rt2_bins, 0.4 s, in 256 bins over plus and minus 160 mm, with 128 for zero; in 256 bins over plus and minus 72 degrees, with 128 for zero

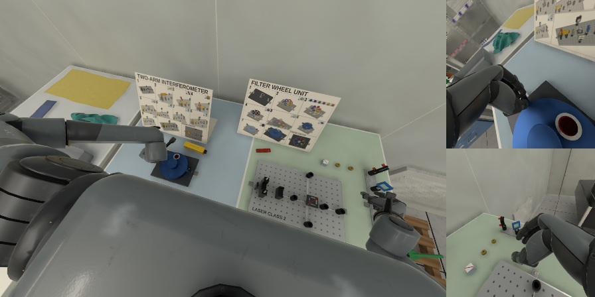R 379 -491 162, 63 11 -77, 16 -99 0, 29, tips 17 24 124, 26 69 125, 6 70 124, -13 41 67. L 311 428 56, 1 0 -100, -17 -98 0, 11, tips 17 -33 123, 25 -59 123, 6 -62 124, -14 -43 56. Base. Head 17 62. Camera 113 19 748, 45 14 -88, 29 -96 0

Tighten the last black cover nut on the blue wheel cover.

0 128 128 128 128 128 128 178 128 128 128 128 128 128 128 128 128 128 128 128 128 128 128 128 128 125 228 128 142 133 128 123 130 128 120 131 128 128 128 128 128 128 128 128
